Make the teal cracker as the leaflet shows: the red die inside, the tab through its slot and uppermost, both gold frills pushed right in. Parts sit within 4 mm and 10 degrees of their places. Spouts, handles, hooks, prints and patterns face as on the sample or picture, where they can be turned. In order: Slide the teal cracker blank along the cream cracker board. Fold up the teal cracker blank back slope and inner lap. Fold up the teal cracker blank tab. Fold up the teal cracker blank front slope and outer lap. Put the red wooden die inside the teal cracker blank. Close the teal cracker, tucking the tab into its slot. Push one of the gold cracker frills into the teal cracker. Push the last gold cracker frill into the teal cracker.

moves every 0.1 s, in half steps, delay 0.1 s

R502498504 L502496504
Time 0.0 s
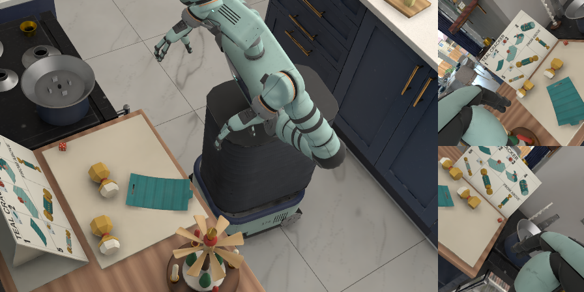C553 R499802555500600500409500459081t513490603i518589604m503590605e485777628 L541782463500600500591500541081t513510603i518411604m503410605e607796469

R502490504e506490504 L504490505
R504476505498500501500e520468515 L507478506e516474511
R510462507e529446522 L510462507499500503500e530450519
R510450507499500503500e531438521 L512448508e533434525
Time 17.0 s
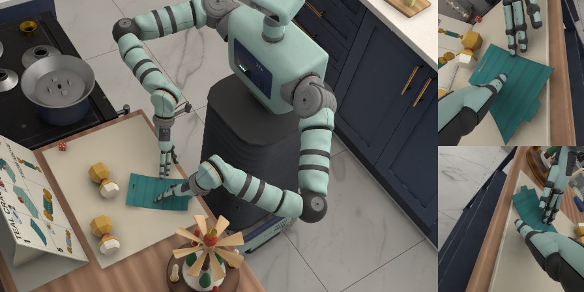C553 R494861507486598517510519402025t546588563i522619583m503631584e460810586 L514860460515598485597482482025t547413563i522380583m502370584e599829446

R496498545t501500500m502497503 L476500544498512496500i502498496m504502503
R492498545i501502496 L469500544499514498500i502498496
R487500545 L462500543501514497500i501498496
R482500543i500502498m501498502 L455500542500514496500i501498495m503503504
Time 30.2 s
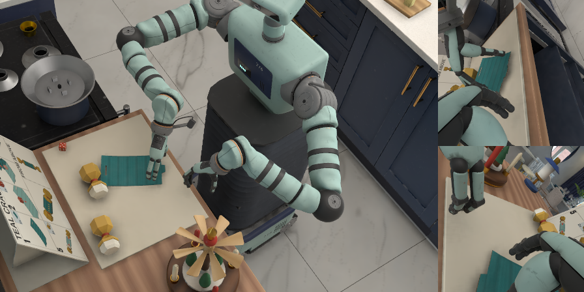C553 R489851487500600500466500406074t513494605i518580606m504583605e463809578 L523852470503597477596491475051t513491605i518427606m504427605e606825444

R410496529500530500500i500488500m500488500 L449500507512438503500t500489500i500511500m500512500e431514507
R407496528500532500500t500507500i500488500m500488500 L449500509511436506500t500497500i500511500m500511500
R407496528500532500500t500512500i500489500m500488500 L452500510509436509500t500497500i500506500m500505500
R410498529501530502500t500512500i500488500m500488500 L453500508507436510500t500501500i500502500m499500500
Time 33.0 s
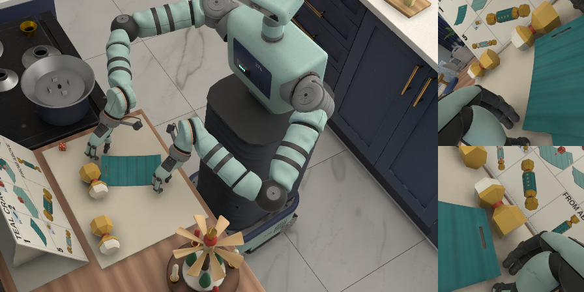C553 R448859498500600500428500431022t513522605i518557605m503557606e459811590 L496859475500600500564500577022t513478604i518444605m504443605e572829452

R512498497500502500500 L495498509
R513498501 L498498505500504500500
R515498509500504500500 L505498502500508500500
R518498516500508500500 L509498500500510500500
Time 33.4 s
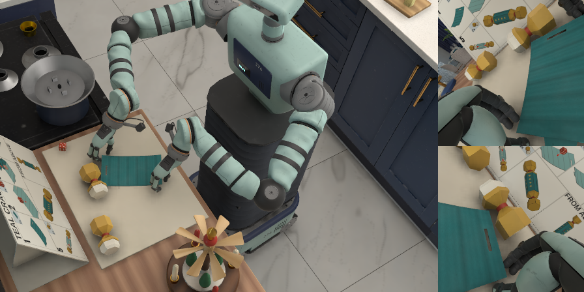C553 R450859499500600500426500432022t513522605i518557605m503558606e459812589 L495859476500600500566500575022t513478604i518443605m504443605e572829453

R522498521500512500500m500499500 L509498500500514500500
R524498524500514500500 L508498499500518500500
R524498529500514500500 L505498496500522500500
R522498530500516500500m500499499 L499498494500526500500
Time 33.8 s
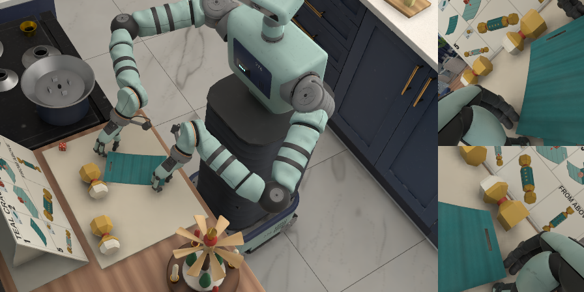C553 R455859504500600500420500440022t513522604i518557605m503557606e459811592 L496859475500600500576500566023t513478604i518443605m504443605e576830451

R518498531500520500500t499499500 L490498493500528500500i500501500
R516498532502522499500 L482498493500528500500t499500500
R512498532502524499500 L475498493500530500500t499499500
R510498533500524500500m500501501 L469498494501532502500
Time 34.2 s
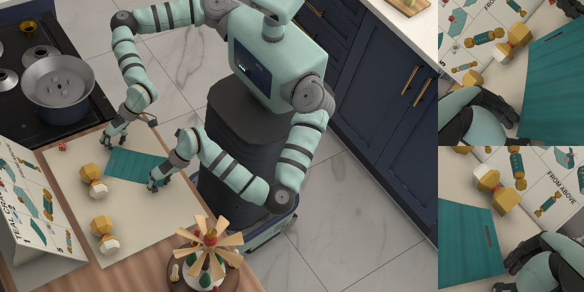C553 R458859511500600500411500454021t513523604i518557605m504556605e458810594 L493859473500600500588500547023t513479604i518444605m504444605e578830450

R507496532500524500500 L461498495501534502500
R507496530500526500500 L457498497500536500500t500498500i500499501
R506498528500526500500e500484496 L455498498500534500500t500497500i500499500
R507498525502526499500 L454498499501534502500
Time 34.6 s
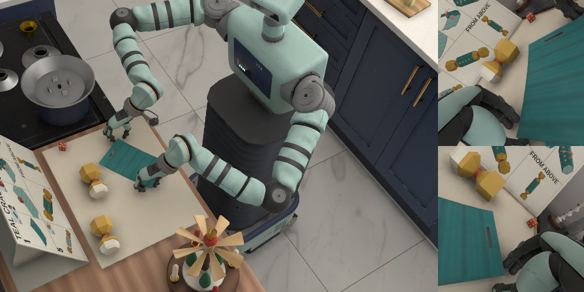C553 R459859517500600499404499473022t512522604i518557605m504557606e457807595 L483859472501600500597499522021t512478604i518445605m504444605e574829452

R509498525502524499500 L456498500499534503500t500499500
R512498521500524500500 L460498503499532503500
R511498519500522500500 L462498504500530500500
R511498515502520499500 L467498504500526500500
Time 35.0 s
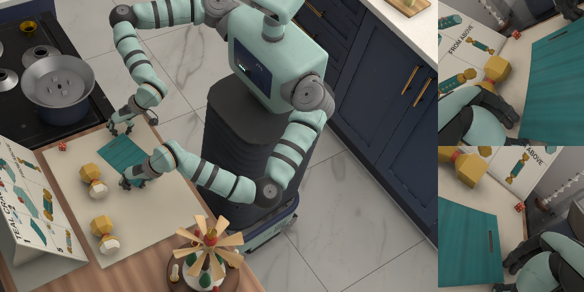C553 R461859522500600499400500491022t512522604i518557605m504557606e458804593 L474859472501600500600499497023t512479605i518443605m504444605e567828455

R512498512502518499500 L474498505499522503500
R514498511500514500500m500499499 L481498506499520503500
R512498508500510500500 L487498506500514500500t501498499
R509498505500508500500 L493498503500508500500
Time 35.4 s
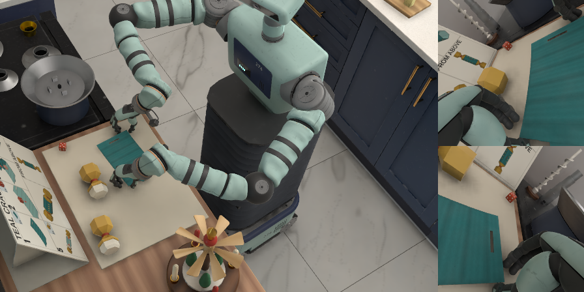C553 R464859524500600500400500502022t512522604i518557605m504557605e458801591 L469859473500600500598500483023t512479605i518443605m504444605e563827457

Rt501500500 L496498502t501497499
hold
Lt500500501
Rm500500501 Lt500501501i500499501
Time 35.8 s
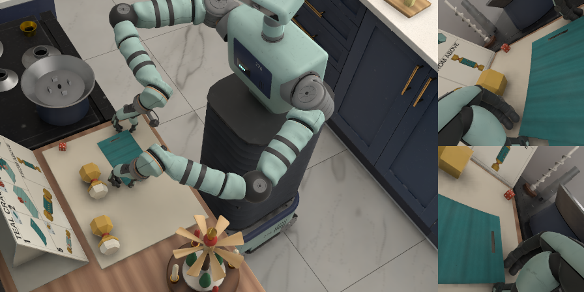C553 R464859524500600500400500504021t513523604i518557605m504556605e458800590 L468859473500600500598500481020t513477604i518444605m504444605e562827458

L501496502500502500500
Rt500499500
R503496503 L503498501
R503496507t500498501 L504496498
R502492510t500499501 L505492496
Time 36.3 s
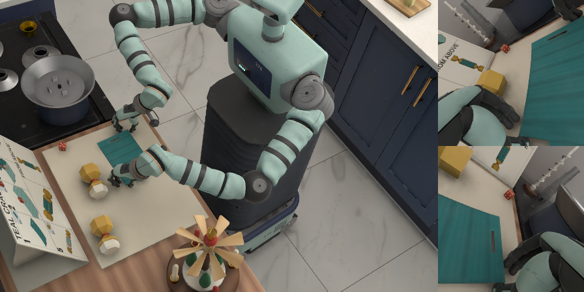C553 R464859524500600500400500504022t513522604i518557605m504556606e458800591 L468858473500600500598500480021t513478605i518443606m504444605e562827458

R503482507 L505482498
R501472508500498500500t500501500 L506474499
R499468513502494499500 L506472504
R495472519504482498500 L507474512498500501500
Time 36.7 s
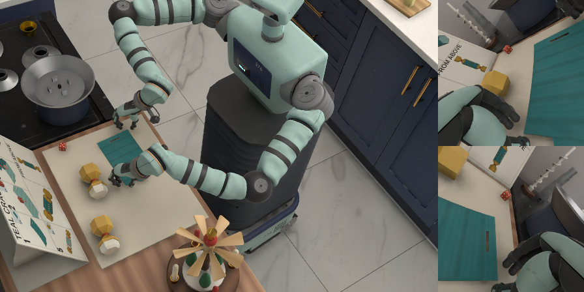C553 R464855526500600500400500503022t513521605i518557605m504556606e457797593 L469855472500600500598500480022t513478605i518443606m504444605e562825457

R491482524506458499500 L515480524496504500500
R490492526511440500500 L521488539493508499500
R490496526513432499500 L527494551488510497500
R491498528513428499500 L531496556486512498500
